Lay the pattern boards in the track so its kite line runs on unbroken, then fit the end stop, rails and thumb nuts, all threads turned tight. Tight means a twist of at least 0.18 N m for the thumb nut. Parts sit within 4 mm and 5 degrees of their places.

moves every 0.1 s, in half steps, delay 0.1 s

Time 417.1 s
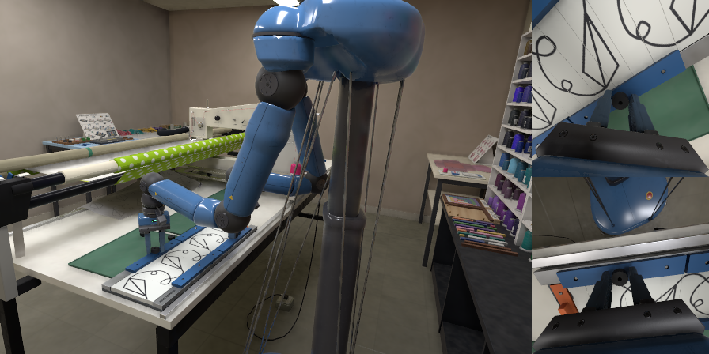C514 R476631536500600500476500403033e552579558 L413631499500600500413500451032e481579458

R500500500500384500500 L500500500500384500500
R502500501500384500500 L501500498500384500500
R500500500500384500500 L500500500499384502500
R500498500500384500500 L500500500499382502500
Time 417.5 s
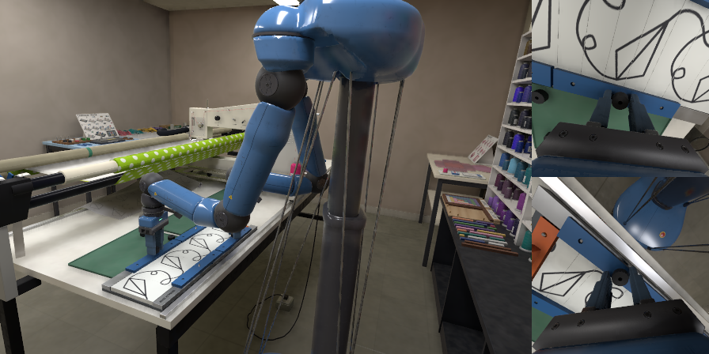C514 R476631536500600500561500421033e553578558 L413631499501600500484500401032e481579458

R500498500500384500500 L500500500500384500500
R500500500500384500500 L500498500502384501500
R500500500500382500500 L500498500500382500500
R501500498500382500500 L502500501500382500500
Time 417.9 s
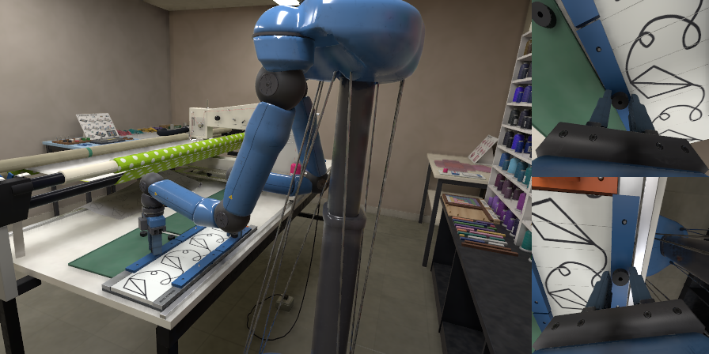C514 R476631536500600500600500497033e553579557 L413631499500600500567500426032e481579458

R501500498500384500500 L500500500500384500500
R500500500500384500500 L500500500500384500500
R500500500500384500500 L500500500500384500500
R500500500500384500500 L500500500499384502500
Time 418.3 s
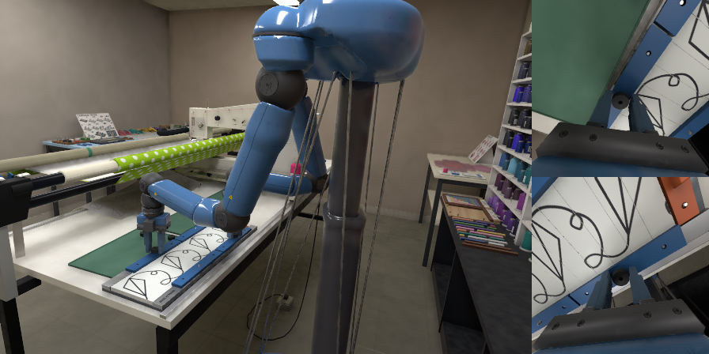C514 R476631536500600500564500577033e553579557 L413631499501600500600499506032e481579458

R500498500500390500485 L501500498499390502485
R500498500500430500500 L500498500500432500500
R500500500500474500500 L500498500500474500500
hold
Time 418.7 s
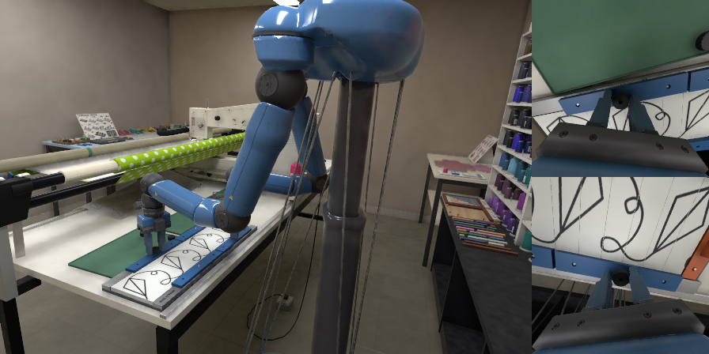C514 R476631536500600500496500600032e552579557 L413631499500600500570500571028e481579458

hold
hold
hold
R501500498500546500500 L500500500500546500500
R501500498500594500500 L500500500500594500500
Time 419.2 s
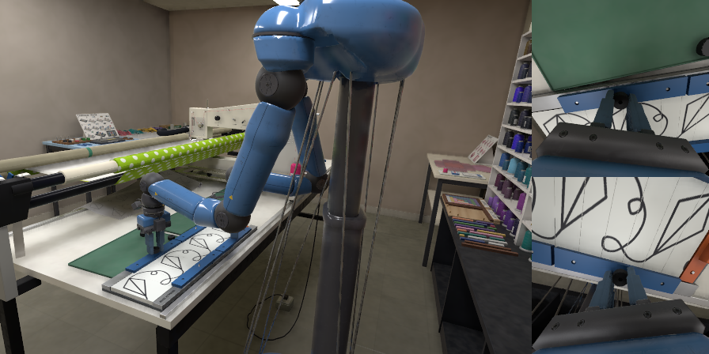C514 R476631536500600500498500600026e552579557 L413631499500600500572500570025e481579458

R501500498500610500500 L500500500500608500500
R501500498500610500500 L500500500500608500500
R501500498500610500500 L500500500500610500500
R501500498500610500500 L500500500501610498500
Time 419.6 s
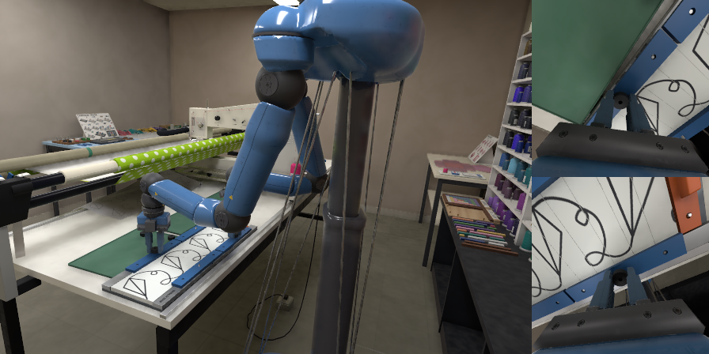C514 R476631536500600500571500570026e552579557 L413631499500600500600500495025e481579458

R501500498500612500500 L502500501501610498500
R501500498500612500500 L502500501500608500500
R499500497500612500500 L503500499501608498500
R499500497502610501500 L503500499501608498500
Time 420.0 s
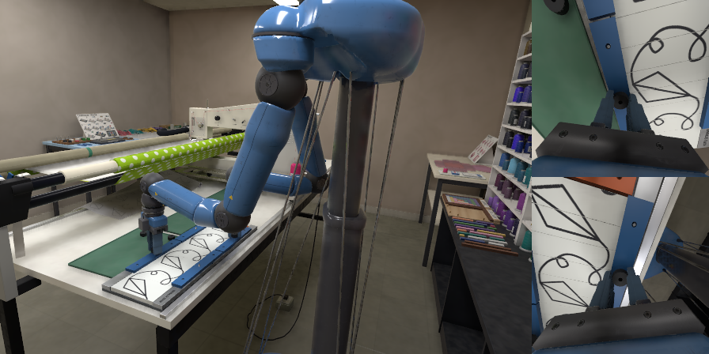C514 R476631537500600500599500483026e553579557 L413631499500600500555500416025e481579458

R499500497502610501500 L503500499498610499500
R499500497500612500500 L503500499498610499500
R499500497500612500500 L503500499499608497500
R499500497502610501500 L503500499499608497500
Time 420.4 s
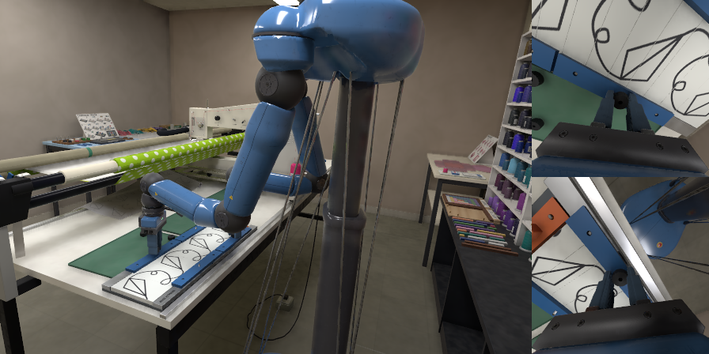C514 R476631536500600500562500421026e553579557 L413631499500600500485500401025e482579458

R498500499502610501500 L503500499498610499500
R498500499502612501500 L503500499498610499500
R498500499502612501500 L501498498498610499500
R498500499502612501500 L501498498498610499500
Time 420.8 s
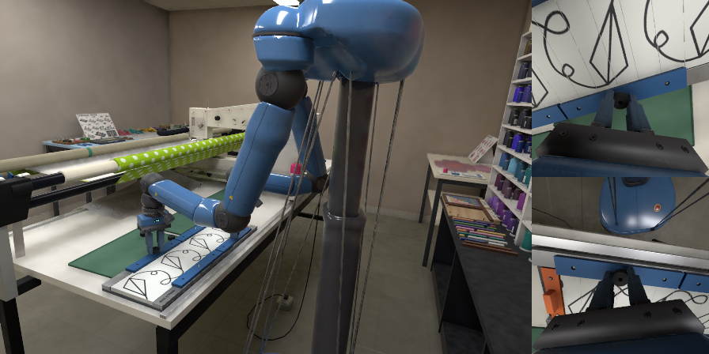C514 R476631536500600500483500401026e553579557 L413631499500600500416500445025e481579458

R498500499502612501500 L501498498498608499500
R500500500502610501500 L501498498500608500500
R500498500502610501500 L501498498500610500500
R500498500502610501500 L501498498500610500500
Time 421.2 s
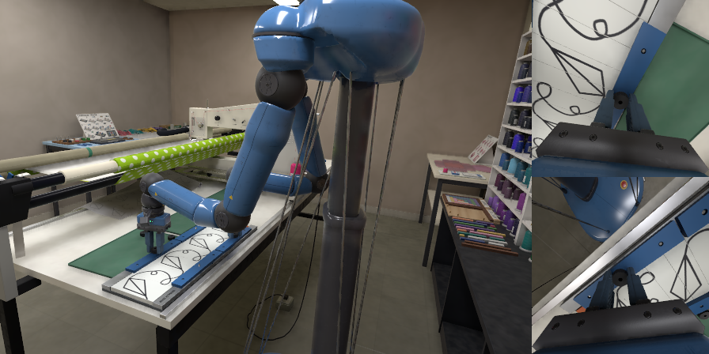C514 R476631536500600500415500447026e553579557 L413631499500600500403500526025e481579458

R500498500500610500500 L501498498500608500500
R500498500501610498500 L501498498500608500500
R500498500501610498500 L501498498500610500500
R500498500501608498500 L501498498500608500500
